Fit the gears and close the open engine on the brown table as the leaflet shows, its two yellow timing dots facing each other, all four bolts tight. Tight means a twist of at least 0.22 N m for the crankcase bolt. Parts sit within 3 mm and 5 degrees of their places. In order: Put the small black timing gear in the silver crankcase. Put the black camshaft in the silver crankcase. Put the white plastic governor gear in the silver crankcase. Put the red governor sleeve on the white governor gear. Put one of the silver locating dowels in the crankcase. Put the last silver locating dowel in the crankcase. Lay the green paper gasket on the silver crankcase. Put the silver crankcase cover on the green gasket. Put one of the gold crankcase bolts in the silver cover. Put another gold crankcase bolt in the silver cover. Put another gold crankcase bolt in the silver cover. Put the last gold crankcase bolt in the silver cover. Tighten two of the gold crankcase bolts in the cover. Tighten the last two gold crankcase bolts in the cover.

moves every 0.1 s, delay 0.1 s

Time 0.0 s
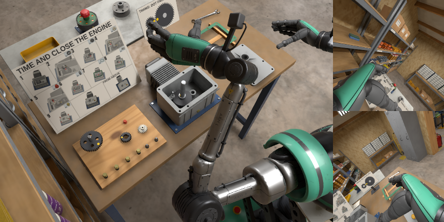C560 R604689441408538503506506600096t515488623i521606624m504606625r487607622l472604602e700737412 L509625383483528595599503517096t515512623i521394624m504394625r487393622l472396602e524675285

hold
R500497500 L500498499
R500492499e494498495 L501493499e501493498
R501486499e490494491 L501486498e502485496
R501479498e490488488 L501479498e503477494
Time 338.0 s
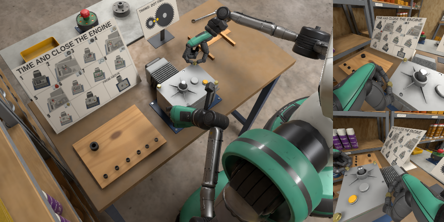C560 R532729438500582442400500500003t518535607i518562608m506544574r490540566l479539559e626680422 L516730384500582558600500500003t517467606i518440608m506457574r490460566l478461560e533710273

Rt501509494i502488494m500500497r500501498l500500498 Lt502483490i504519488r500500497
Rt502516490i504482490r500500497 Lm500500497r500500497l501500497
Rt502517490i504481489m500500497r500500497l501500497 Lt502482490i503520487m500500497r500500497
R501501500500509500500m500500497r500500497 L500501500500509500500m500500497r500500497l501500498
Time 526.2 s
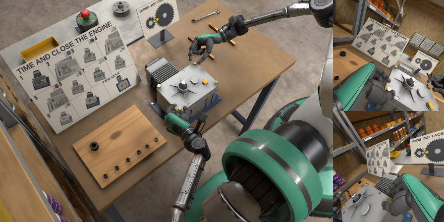C560 R532724440460547422411500545012t515528625i515566625m506544574r490540566l478539560e631653433 L516724383520548586597500478012t515472624i515434626m506456574r490460566l478461560e507688257

R501505500 L501505499501500499500
R501506499 L500507499
R501505499 L500506500
R500504499 L500504500
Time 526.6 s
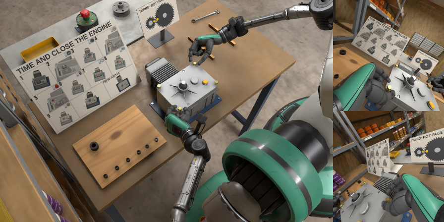C560 R532726439460547421411500545012t515528625i515566625m506544574r490540566l478539560e631655433 L516727383520547586597499478012t515472624i515434626m506456574r490460566l478461560e508688256

L500502500
R500501500
hold
hold
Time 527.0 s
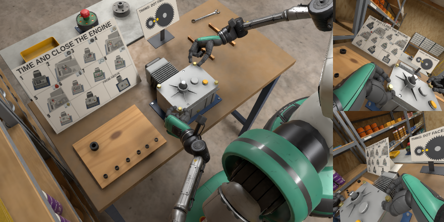C560 R532726439460547422411500545012t515528625i515566625m506544574r490540566l478539560e631656433 L516727383520547586597499478012t515472624i515434626m506456574r490460566l478461560e508689256

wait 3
L500501500
hold
L501502499
L500502499
L500503500
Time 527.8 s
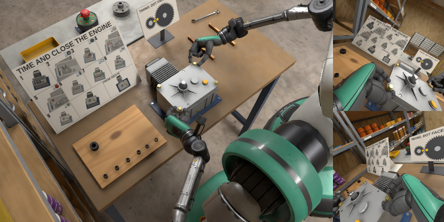C560 R532726439460547422411500545012t515528625i515566625m506544574r490540566l478539560e631656433 L516728383520547586597500478012t515472624i515434626m506456574r490460566l478461560e508689256

L500499500
hold
hold
hold
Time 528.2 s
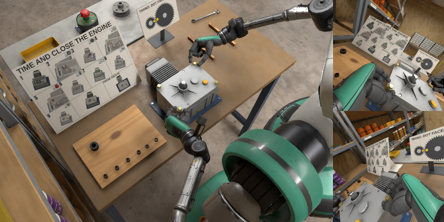C560 R532726439460547422411500545012t515528625i515566625m506544574r490540566l478539560e631656433 L516728382520547586597500478012t515472624i515434626m506456574r490460566l478461560e508689256

L500500500
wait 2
R500501500
R500502500
R500502500
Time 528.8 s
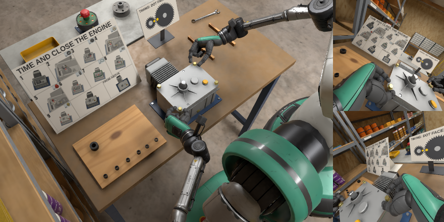C560 R532727439460547422411500545012t515528625i515566625m506544574r490540566l478539560e630656433 L516728383520547586597499478012t515472624i515434626m506456574r490460566l478461560e508689256

R500502500 Li500499500
R500503499
R500500500
Rt498499500
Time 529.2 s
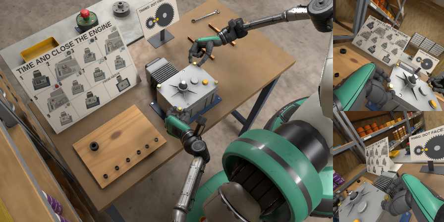C560 R532727440460547422411500546012t517528625i515566625m506544574r490540566l478539560e630657433 L516728382520547586597499478013t515473624i515434626m506456574r490460566l478461560e508689256

Rt497499500
hold
R500500499
hold
Rt498499500
Rt497499500
R499500499500500501500t498501500i500499500 L500500501t500498500i500502500
Rt499505500i500495500 L500500501500500501500t500494500i500505500
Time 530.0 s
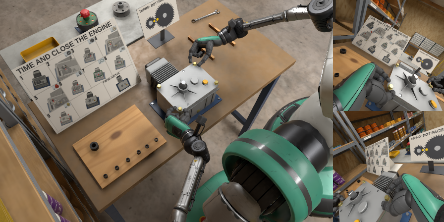C560 R532727439460547421411500545012t516527624i515566625m506544574r490540566l478539560e630657433 L516728383520547586597499478012t515472625i515434626m506456574r490460566l478461560e508689256

Li500506500
Rt499505500i500495500 Lt500495500i500506500
Rt499505500i501495500 Lt500495500i501506500
R500500500t499505500i501495500 Lt500500499i501506500
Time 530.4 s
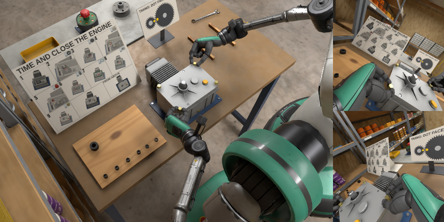C560 R532727439460547421411500545005t516532625i516560626m506544574r490540566l478539560e630657433 L516728383520547586597500478004t515467625i515440626m506456574r490460566l478461560e508689257

Rt499503500i500499500 Lt501494498i501507498l500500499
Rt499510496i501490496m500500499r500500499l501500499 Lt501490497i502510496m500500498r500500498l501500498
Rt501523490i504478490m500500497r500500497l501500497 Lt501487497i502512496m500500497r500500497l501500497
Rt502529486i505472486 Lt501486496m500500497r500500497
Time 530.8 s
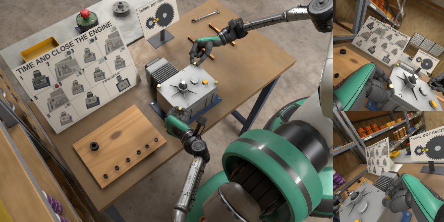C560 R532727439460547421411500545001t516535624i516558625m506544574r490540566l479539559e630657433 L516728383520547586597500478003t515467624i516442626m506456573r490460565l479461558e508689257

Rt501520492i504481492m500500497r500500497l501500497 Lt502485496i502514495m500500497r500499498l500499498
Rt500514495i502486494m500500497r500500497 Li502515494r500499498
Rt501517494i501484493m500500497r500500497l500500498 Lt502484495i503517494m500500498r500499498l500500499
Rt500518493i500488494m500500497r500500497l500500498 Lt502483494i503518493l500500499
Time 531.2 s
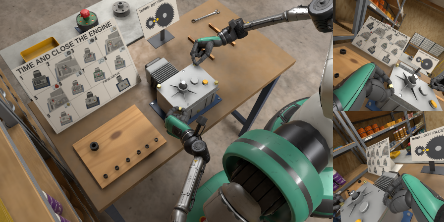C560 R532726438460547421411499545000t517538623i518550622m506544570r490540562l479539556e631657433 L516728382520547586597500478001t515465625i516442626m507456570r490459562l479460556e508689257

Rt501521491i502485492m500500497r500500497l500500498 Lt502482494i503519493m500500498l500500499
Rt502524489i503482490m500500497l500501498 Lt502481493i502520492r500500498l500500499
R500501501500500500500t502526488i504480489m500500497r500501498l500501498 Li503520491m500500498l500500498
Rm500500497 Lt503480493i504521491r500499498l500499498
Rr499501498l500501499 Lt503479492i504522490m500500498
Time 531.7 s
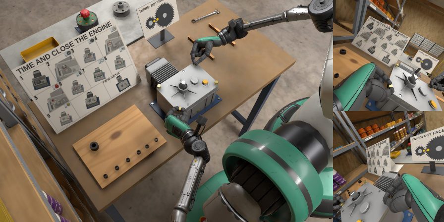C560 R532726438460546421411499545000t517540623i517549622m506544565r491540558l479540552e631656433 L516727383519547586597501478000t515464624i517444625m507456567r490459559l478460554e508689257

Rt502526487i504479488m500501498r499501499l500501499 Lt501480492i502518492r500499499
R500500501 Lt499482492i501519491m500499498r500500499l501500499
Rr500502499 Lt500481491i502520490
Li503521489r499499499
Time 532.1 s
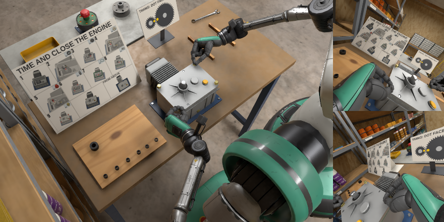C560 R532726438460546421411499545000t517540623i518549622m506545563r490541557l478541551e631656433 L516727383519546586597501478000t518459623i518448625m507456565r490458558l478459553e508689257

R499501501 Lt501479490i503522488m500500499r499499499
R500500501
R500500500 Lt501478489i504523487m500500499r500500499l500499499
hold
Ri504478488
hold
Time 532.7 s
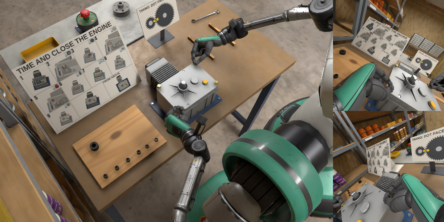C560 R532726438460547421411499545000t516541623i517549623m506545563r490543556l478542551e631656433 L516727383519546586597501478000t517459623i517448624m507455563r490457557l478458551e508689257

Rt502525488i504479488 Lt502477488i505524486m500500499r500499499
Rt501517493i502487493m500500502r500499502l500500501 L501505500t502474486i505527484
Rt500500499i500504500m500499505r500499504l500499503 L501506499t503472485i506529483
Rt499488501i497515502m500500508r500497507l501498507
Rt498487502i495516503m500498508r500498507
Rt499488502i497511502m500499506
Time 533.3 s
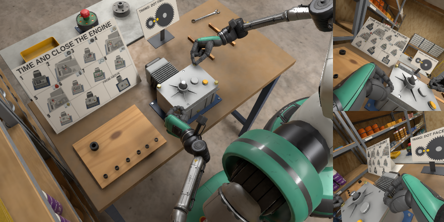C560 R532726438460547421411499545002t516535623i517559624m506544569r490540562l479540556e631656433 L516727383519546587597501478000t517459623i517448624m507455562r490457556l478458551e509689257

Rt499495501l500500502
Rr500500502
Rm500500501
hold
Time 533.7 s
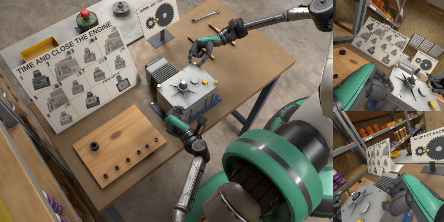C560 R532726438460547421411499545013t515527625i515566626m506543574r490540566l479539559e631656433 L516727383519546587597501478000t517459623i517448624m507455562r490457556l478458551e509689257

hold
R500500502 L501504499
R500500503500500499500t501501500i500499500 L501502499t502473486i505528483
R500497502501500499500 L501498500498500499500t501481491i504519489m500500502r500501502l500501501
R500493501502500499500t500501500 L501495500496500500500t499499499i500502498m500501507r500501503l501503503
R500492500505500497500 L501492500493500501500t498512502i498489501m500500507r500502508l501502507
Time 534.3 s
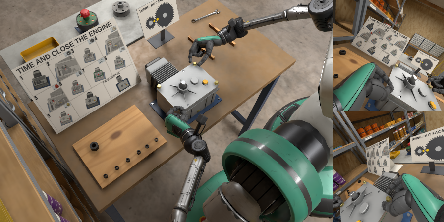C560 R532725439460547422411500545012t515528625i516565626m506543574r490540566l479539559e631655433 L516727383520548586598500478000t516459623i517447624m507455564r490457557l478459552e508689257

R500493499509500495500 L501492500491500502500t499514502i498487502m499501508r500502507
R500495498512499493500 L501495502487499503500l500500504
R499498498515499492500 L500498503483499504500t500504500m500501504r500500502
R499500498516499491500e501480502 L501498504482500504500t500501500i500499500r500500502l500500501
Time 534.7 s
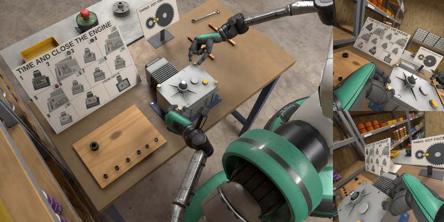C560 R532724439463558427411500545011t515528625i516565626m506543574r490540566l479539559e633649434 L516725383518558580598500479010t515471625i515436626m506456573r490460564l479461558e506688259

R499500498515499492500 L501500503482500504500
R499499498513500493500 L502500503484500503500
R499499498512499494500 L501499502486500503500
R499499499509499495500 L501499501490500502500
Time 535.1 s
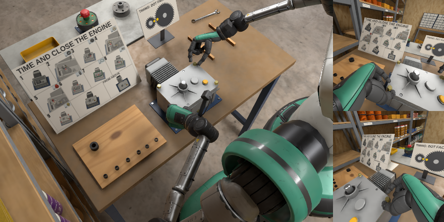C560 R532724439471575441410500544011t515528625i516565626m506543574r490540566l479539559e633641434 L516725384514576563598499479011t515472624i515435626m507457574r490460566l479461559e504692268

R499499499506500496500 L501499501494500502500
R500500499503500498500 L500500501497500501500
hold
hold
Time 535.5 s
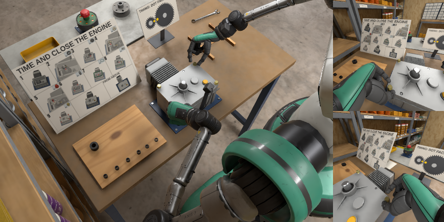C560 R532725439475582448410501544011t515528625i516565626m506543574r490540566l479539559e630636434 L516725384513583555598499479011t515472625i515435626m507457575r490460566l479461559e504693273

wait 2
Li500499500
Lt500504501i499494501
Lt500516502i499481502
R500499500 Lt500530501i500471501
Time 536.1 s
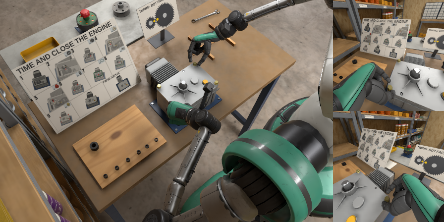C560 R532724439475582448410500544011t515528625i516565626m506543574r490540566l479539559e630636434 L516725384513583555598499479013t515473625i515433626m507457575r490460566l479461559e504693273

Lt500532498i500470497
Lt500524496i501479496
hold
hold
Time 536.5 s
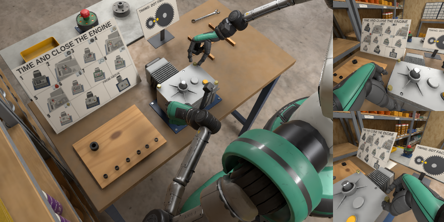C560 R532724439475582448410500544011t515528625i516565626m506543574r490540566l479539559e630636434 L516725384513583555598499479066t515509624i515399625m506457575r490460566l479461559e504693273

hold
R500500500
hold
Ri499501500
Rt500496501i499506501
Rt500484502i499519502
Rt500470500i499530500
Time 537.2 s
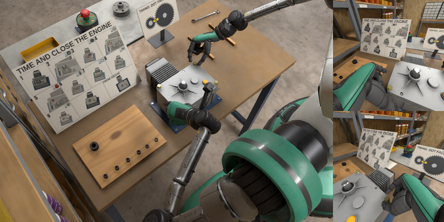C560 R532724439475582448410500544016t515526625i515569626m506543574r490540566l479539559e630636434 L516725384513583555598499479071t515512623i515396624m506457575r490460566l479461559e504693273

Rt501468498i501529498
Rt500476496i501521496
hold
Rt500495499
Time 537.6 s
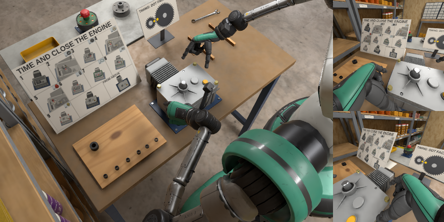C560 R532724439475582448410500544065t515493624i515602625m506543574r490540566l479539559e630636434 L516725384513583555598499479071t515512623i515396624m506457575r490460566l479461559e504693273

hold
hold
hold
Rt500507502i500497501 Lt500493502i500503501
Rt500513501i500492501 Lt500487501i500508501
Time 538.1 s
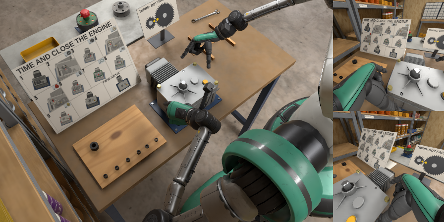C560 R532724439475582448410500544071t515488623i515604624m506543574r490540566l479539559e630636434 L516725384513583555598499479071t515512623i515396624m506457575r490460566l479461559e504693273

R500501499t500514500i500488501 L500501500t501485500i500512501
Rt500510497 Lt500489497i500509500
R499502499t500508493i500495498 L500502500t500491492i500505498
R499502499t500511485i500493489 L500502500t501488484i500507490e498498500
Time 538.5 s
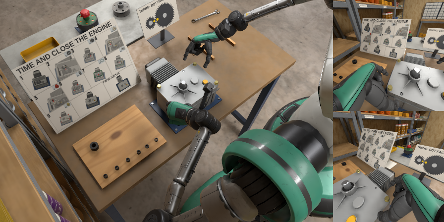C560 R532725438475582448410500544049t515503624i515591626m506543574r490540566l479539559e630636434 L516726384513583555598499479048t516496623i515409626m506457575r490460566l479461559e504693273

Rt500510485i500489483 L500503500501499500500i500511483
R500501499t501510490i501490485 L500502500t501490490i501510484
R500502499t501511496i501491492 L501502499t500490496i501509491
R500502499t501507499i502490498 L500502500t500493499i501510498
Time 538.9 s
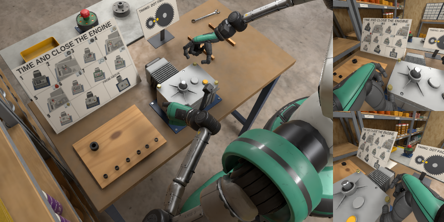C560 R532725438475582448410500544029t516517608i516578610m506543574r490540566l479539559e630637434 L516727384512582556598499480029t517483608i516422610m506457575r490460566l479461559e504693273

R500503499i501494499 L500503500t500497500i501510500
R500504499t501505500i501495500 L500504500t501496500i501505500
R500506499t500500499i500498499 L500506500t500499500
R500506500t500504498i501491497m500500498r500501498l500500499 L500506500t500496498i501507497m500500498r500500498l500500499
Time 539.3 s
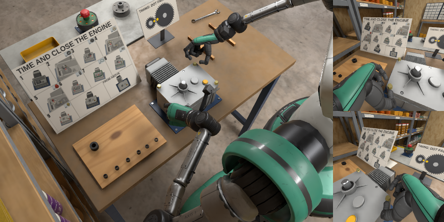C560 R532727438475582448410501544017t517524607i517569608m506543574r490540566l479539559e630638434 L516728384512582556598499480016t517475606i517433608m506457575r490460566l479461559e504693272

R501505500t500501500i500497500m500501500r500501500l500499500 L500505500t500499500i500502500m500499500r500501500l500500501
R501504499t500502500 L500504500t500498499i500503499r500501500l501500500
Rt500504499i500496499m500500499r500500499 Lt501492498i501507498m500500498r500500498l501500498
Rt500501500i500501500m500500501r500499500 Lt500499501i499498501m499500500r500499500l500501500
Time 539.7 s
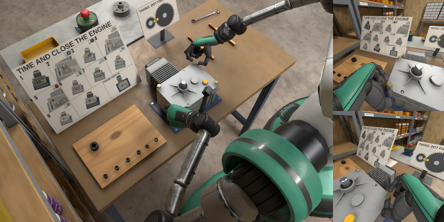C560 R532729438475582448410501544012t517527606i518565607m506544574r490541566l478539559e630640434 L516730384512582556598499480011t517472606i518436607m507456574r490460566l479461559e505694272

Rm500500501 Li499496502m500500501l500500501
Rr500500501
Lt500502500
hold
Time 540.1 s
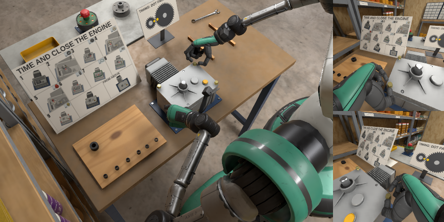C560 R532729438475582448410500544011t517529606i518565607m506544575r490540566l478539559e630640434 L516730384512582556598499480011t517471606i517434608m507456574r490459566l479461560e505694272

hold
R500499500
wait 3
R500501500 L501502501501501501500
R499503500 L501503502
hold
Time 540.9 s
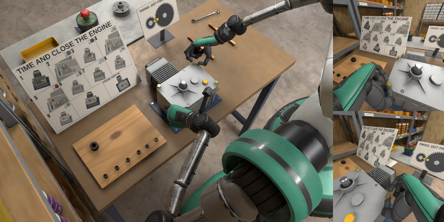C560 R532729438475582448410500544011t517529606i518565607m506544575r490540566l478539559e630640434 L517731384512582556598500479011t517472606i517434608m507456574r490459566l479461560e505694272

L500501500500500501500
hold
Rt500505500i500496500 Lt500495500i500505500
L500500500
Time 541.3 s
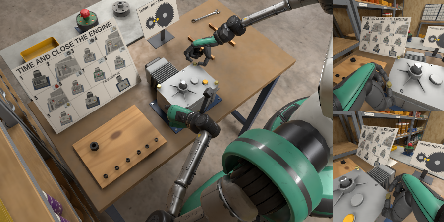C560 R531730438475582448410500544011t517529606i518565607m506544575r490540566l478539559e629640434 L517731385511582556598501479011t517472606i517435608m507456574r490459566l479461560e505694272

Ri500496500 Li500505500
Ri500496500 Li500505500
Ri500496500 Lt500499500i500505500
Rt500502500i500495500 Lt500498500i500500499
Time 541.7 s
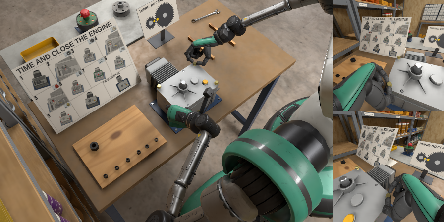C560 R531730438475582448410500544003t517534606i518560608m506544575r490540566l478539559e629640434 L516731385511582556598501479004t517467606i518440608m507456574r490459566l479461560e505694272

Rt500503500i500495500 Lt501499499i501504498
Rt501501499i501498499 Lt501492495i502511494m500500497r500500498l500500498
Rt502507496i502492495m500500497r500500498l501501498 Lt502486492i504517490r500500497
Rt502513492i503487491r500500497 Lt502484491i504518489m500500497r500500497l501500497
R501500499t502516490i503484489m500500497r500500497l501500497 Lt502483490i504518488m500500497r500500497
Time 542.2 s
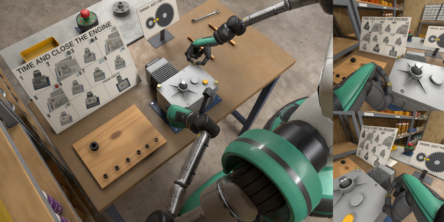C560 R531730438475582448410501544002t518534606i519558608m506544572r490540564l479539558e629640434 L516731385511582556598501479003t517466606i518441608m507456571r490459563l479461557e505694272

Rt502515492i503485491m500500497r500500497l501500497 Lm500500497r500500497l501499498
Rt501511494i502488493m500500497r500500497 Lm500500497r500500497l500500498
Rm500500497r500500497l500500498 Lm500500497r500500497l500500498
Rt502513493i503486492m500500497r500500497l500500498
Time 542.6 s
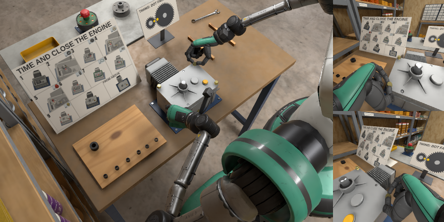C560 R531730438475582448410500544002t517535606i518558608m507544568r491540560l479539554e629640434 L516731385511582556598501479003t518466606i518440608m507456567r490460559l479460554e505694272

Rt502515492i503485491m500500497l500500498 Lm500500497r500499497l500499498
Rt502517491i504483489m500500497r500501497l500501498
R501500499500501500500t502518489i504481487m500500497 L501500500500501500500m500500497l500499498
R501500499501506500500m500500497l500501499 L501500500500506500500m500499498r499499499
R501500499501511500500m500501498r499501499l500501499 L500500501500511500500
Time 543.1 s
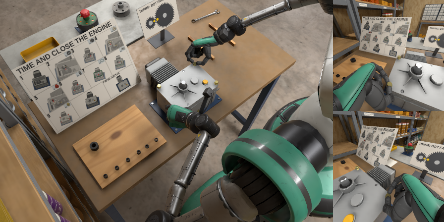C560 R531730438475582448410500544001t517535606i518558608m507544565r491541557l479540552e629640434 L516731384511582556598501479003t518466606i518440608m507456564r490459557l479459552e505694272

R502500499500514500500 L500500501500515500500
R502501499500515500500 L500500501500515500500r500499499l500499499
R502501499500515500500r500502499l500501500 L500500501500515500500t501485491i504516490
R502501500500514500500 L500499501500514500500t501482490i504517491r500499499
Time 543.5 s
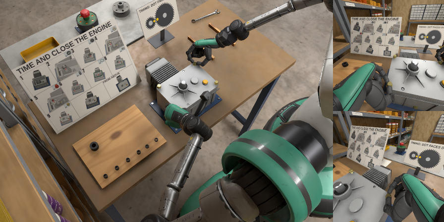C560 R531730438465582455421500561002t516535606i518559609m507545563r490542557l478541551e633639434 L516731384522582553592501460003t519466606i518442607m507455563r490458556l478458551e500687268

R501501500500510500500 L501499501500509500500t500484491i503515492
Lt500483490i503517490
L502500502500501500500t501482489i504518489
L502500502
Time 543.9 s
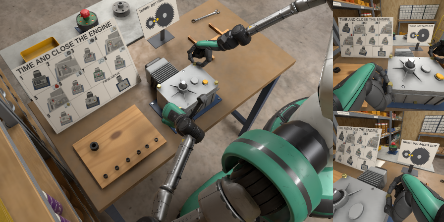C560 R531729438461582459428500569002t515535605i518559609m507545563r490543556l478542551e634639434 L516731384528582550587501451002t519465606i519442608m507455563r490457556l478458551e498684267

Rt506517491i504480485
R501501501499502500500 L502500502500502500500
R501501500499505500500 L502500502500505500500
R501501500500508500500 L502501502500507500500
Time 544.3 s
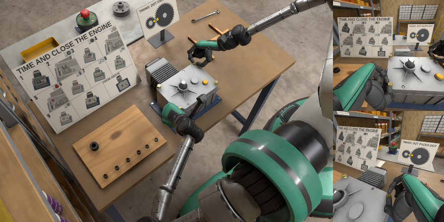C560 R531729438460582459428500569002t515535605i519559609m507545563r490543556l478542551e634639434 L516731384529582550586500450002t518465606i518442608m507455563r490457556l478458551e498684266

R501501500500508500500 L502501502500508500500e493491501
R501501501500507500500 L502501502500506500500
R501501501
hold
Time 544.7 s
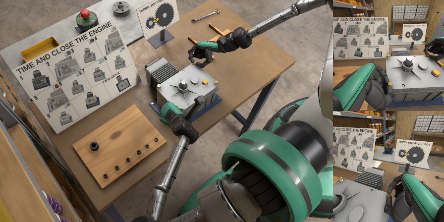C560 R531729438456582463435500576002t514535605i519559610m507545563r490543556l478542551e635640435 L516731384533582547581500442002t519466607i518442608m507455563r490457556l478458551e496680266

L503501502500501501500
hold
hold
R501501501500504500500 L503501503500503500500
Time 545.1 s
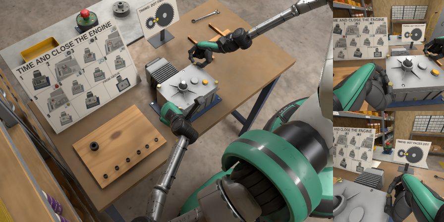C560 R531729438456582463435500576002t514535605i519559610m507545563r490543556l478542551e635640435 L516731384533582547581501441002t519466607i518442608m507455563r490457556l478458551e496680266

R501501501500507500500 L503501503500506500500
R501501501500508500500t507517492i504480484e504507500 L503501503500508500500
R501501501500507500500 L503500503500508500500t499482487
R502501501500505500500
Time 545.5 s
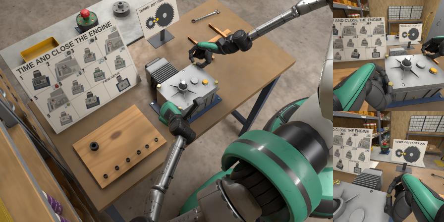C560 R531729437454582466441500580002t514535606i519559609m507545563r490543556l478542551e636641435 L516731384536582545577501436002t520466607i518442608m507455563r490457556l478458551e495679266

L503500502500503500500
hold
hold
R502501501499507500500e504507500 L504501503499506500500
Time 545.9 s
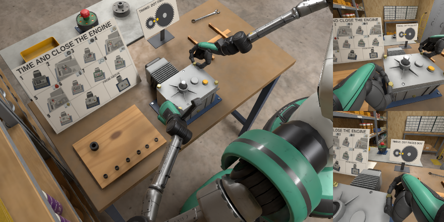C560 R531729437453582468444499583002t514535606i519559609m507545563r490543556l478542551e637642435 L515731384538582543574501433002t519466607i518442608m507455563r490457556l478458551e494677266

R502501501499511500500t508518491e507514499 L503500503499510500500
R502501501500509500500 L504500503500509500500
L504500503
R503502502500502500500
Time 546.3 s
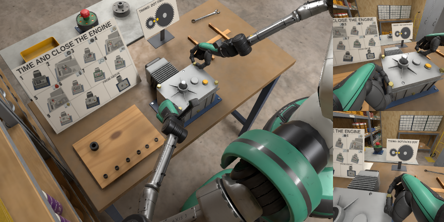C560 R531729437450582473452500588002t515535606i518559610m507545563r490543556l478542551e639645434 L515731384542582539567501426000t515464605i518443608m507455563r490457556l478458551e492674266

hold
Lt504484490
R501500501500500500500t509517492i505480483 L501500501
hold
